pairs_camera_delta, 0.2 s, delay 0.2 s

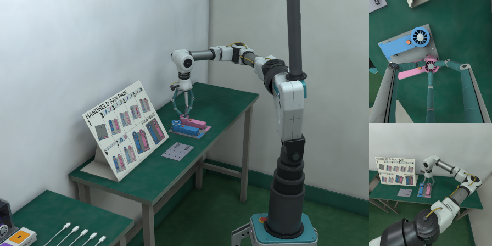R -2 -46 2439, -1 90 44, -23 -43 87, 27, tips 0 -21 199, 16 10 198, -17 10 197. Base. Camera 1097, 0 -90 -44

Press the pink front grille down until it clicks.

position x=+0 y=+2 z=+2 rotation rx=-0.1 ry=+0.1 rz=-0.4 grip=+2 thumb thumb_x=+0 thumb_y=-6 thumb_z=+0 index index_x=+4 index_y=+2 index_z=+1 middle middle_x=-4 middle_y=+3 middle_z=+1 | base forward=+0 left=+0 turn_left=+0.0
